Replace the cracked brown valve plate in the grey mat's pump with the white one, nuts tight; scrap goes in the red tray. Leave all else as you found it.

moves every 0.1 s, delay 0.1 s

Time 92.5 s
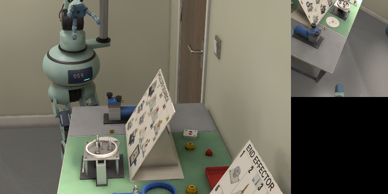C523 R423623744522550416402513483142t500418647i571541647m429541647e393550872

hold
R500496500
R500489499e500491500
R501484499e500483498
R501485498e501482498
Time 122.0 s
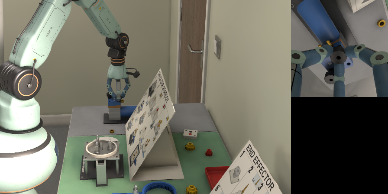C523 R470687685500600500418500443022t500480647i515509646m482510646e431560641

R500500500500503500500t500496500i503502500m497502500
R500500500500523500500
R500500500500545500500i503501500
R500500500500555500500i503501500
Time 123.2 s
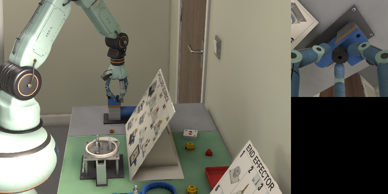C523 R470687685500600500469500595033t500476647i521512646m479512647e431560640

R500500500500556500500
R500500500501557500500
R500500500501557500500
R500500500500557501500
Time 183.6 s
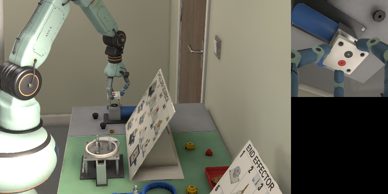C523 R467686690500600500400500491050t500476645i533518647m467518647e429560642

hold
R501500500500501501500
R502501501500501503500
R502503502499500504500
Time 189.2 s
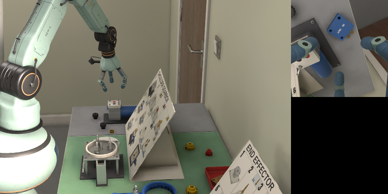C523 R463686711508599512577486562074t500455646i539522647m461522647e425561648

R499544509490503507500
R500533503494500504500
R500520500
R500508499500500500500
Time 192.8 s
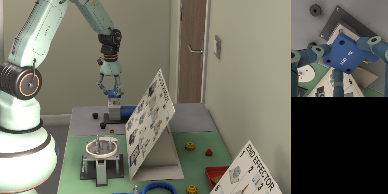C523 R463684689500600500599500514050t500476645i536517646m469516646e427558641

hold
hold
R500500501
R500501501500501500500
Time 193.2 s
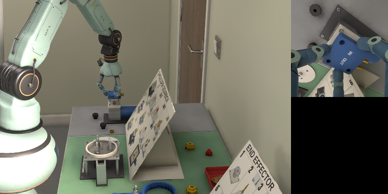C523 R463685689500600500599500514050t500476645i536517646m469516646e427558641

R499502500
R499503500
R500504500
R500504500
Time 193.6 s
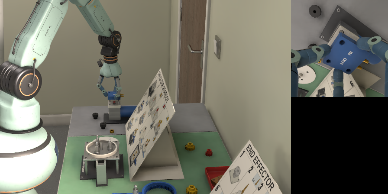C523 R463686689500600500599500514050t500476645i536517646m469516646e427559642

R500504500
R500505500
R500505500
R500505500t500505498i483495495m517495495
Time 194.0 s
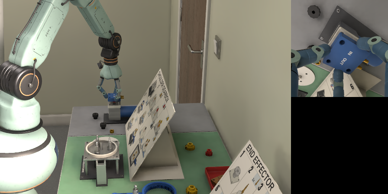C523 R463688689500600500599500514050t500476645i536517646m469516646e428560643

R500504500
R500504500
R500504500i483495496
R500505500t500505499
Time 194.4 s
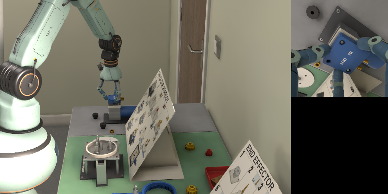C523 R463690689500600500599500514050t500476645i536518646m469515646e429561644

R500505500
R500505500
R500504500
R500502500
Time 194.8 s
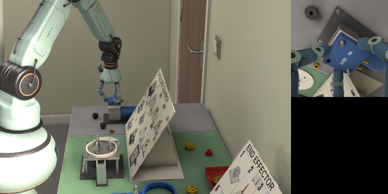C523 R463692689500600500599500514050t500476646i536518646m469515646e430562645

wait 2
R500501500t500502499i491497498m509497498
Rt500499500i500500501m501500500
Rt500498500i502501500m498501500
Rt500496500i503502500m497502500
Rt500483501i508506500m492506500
Ri508507500m492507500
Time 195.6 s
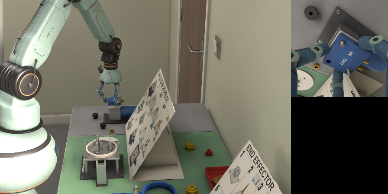C523 R463693689500600500599500514056t500472646i539519646m466517646e430562645

Ri503504500m497504500
Ri497500500
Ri493497500m502500500
R500499500
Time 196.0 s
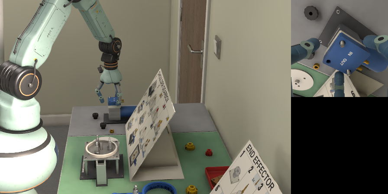C523 R463693689500600500599500514074t500458647i542524647m461522647e430562645

R500494500
R500485500
R499480500501493500500t500512500i490495500m510494500
R497480500501480499500i489494500
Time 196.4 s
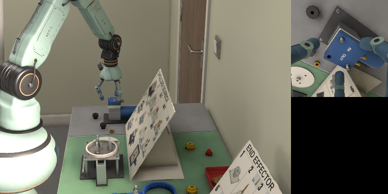C523 R463688689500600500599500515070t500458647i537521647m463522647e429561644

R493484500502467497500t500511500i489494500m510494500
R487488500503459495500i495497500m505497500
R483492501504454494500m501499500
R482497501503453493500t500505498i494497498m506497498
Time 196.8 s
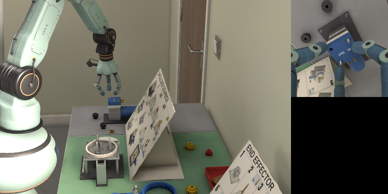C523 R459682690504600505578493563045t500471647i526515647m473515647e424555638

R481500502501452493500t500501500i499499500m502499500
R481502502499452494500t500499500
R482504501498453495500
R484507501497453495500
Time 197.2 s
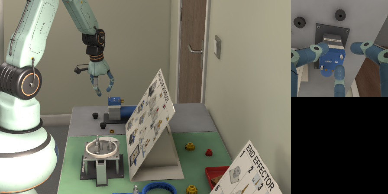C523 R451682690508599511515488598041t500472646i525514647m475514646e419552636

R485512501497452495500
R487517502497452495500
R491525502495463498500
R495538502491481503500
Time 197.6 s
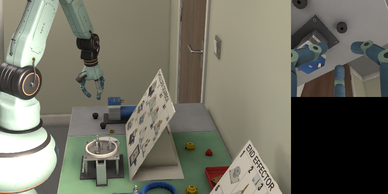C523 R444688691507599511447494584042t500471646i525514647m475514647e418553639

R499540502490494505500
R500531501493499504500
R500518499
R500507499
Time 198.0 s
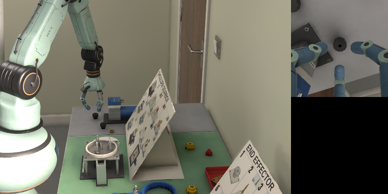C523 R443703691500600500438500579042t500471646i525514647m475514647e425564652

R500501500500500500500
hold
R500500500
R500505499
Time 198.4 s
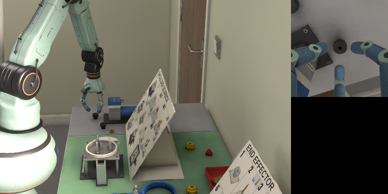C523 R443704691500600500438500579042t500471646i525514647m475514647e425565653

R500513500
R500517501
R500514500
R500508500t500512500i489494500m510494500
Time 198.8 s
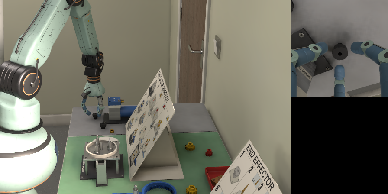C523 R443710691500600500438500579042t500471646i525514647m475514647e427568656

hold
Rt500512500i489494500m511494500
Rt500502499i496498498m504498498
Rt500505497i492496495m508495495
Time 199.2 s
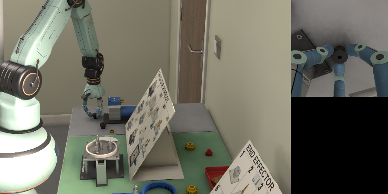C523 R443711691500600500438500579023t500481647i517510648m482510648e428569657

Rt500509495i487493492m512493492
Rm512493494
Ri488494494
Rm511494495
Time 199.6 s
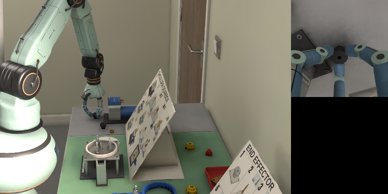C523 R443711691500600500438500579022t500481646i516509646m484509646e428569657

hold
hold
R500488500501500500500
R500473499503499499500
R500459498506497496500
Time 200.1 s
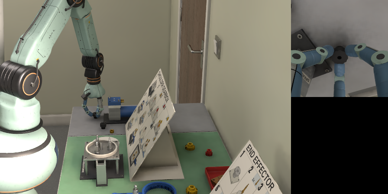C523 R443709691500600500438500579022t500481646i516509646m484510646e427568656

R501453499508491494500
R504459500505475494500
R509470502500459495500
R514477504496451495500
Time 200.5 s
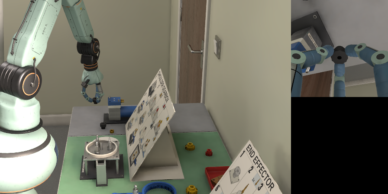C523 R444691691506599511424498565022t500481646i516509646m484510646e420555642

R517482504495450495500
R519486504494450497500
R521489505493450499500m510493495
R522493506493452500500
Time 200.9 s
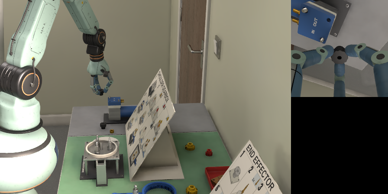C523 R451682693505600508400505495022t500481646i516509646m484510646e420553638

R521499505493457501500
R514507503495467501500
R506512501498479501500
R501508501500489500500
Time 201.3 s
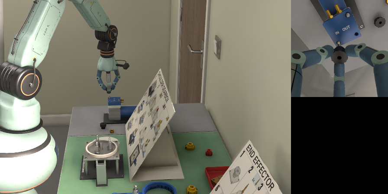C523 R459682694500600500422500437022t500481646i516509646m483509646e425558642

hold
R500500500
hold
hold
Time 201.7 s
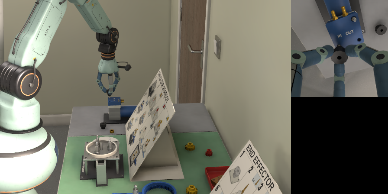C523 R460684695500600500429500430022t500481646i516509646m483509646e426559643

R500502500
R500503500
R500504500
R500504500
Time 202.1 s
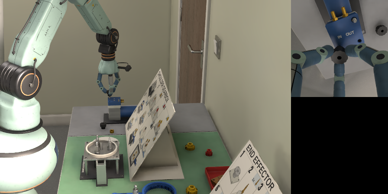C523 R460685695500600500429500430022t500481646i516509646m483509646e426559644

R500504500
R500504500
R500505500
R500504500t500509496i490494495
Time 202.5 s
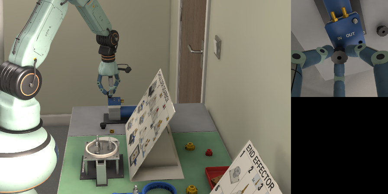C523 R460687695500600500429500430022t500481646i516509646m483509646e427560645

R500500500
hold
hold
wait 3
R500500499500525500500
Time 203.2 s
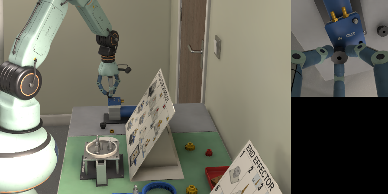C523 R460687695500600500429500430022t500481646i516509646m483509646e427560645

R500500499500550500500
R500500499500558501500
R500500499500559501500
R500501499500560500500
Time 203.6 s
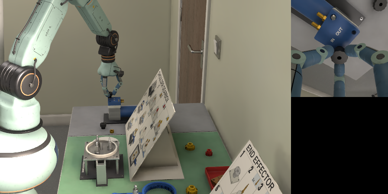C523 R460687695500600500400500493022t500482646i516509646m483510646e427560645

R500501499500559500500
R500500499500559501500
R500500499500559501500
R500501499500558500500
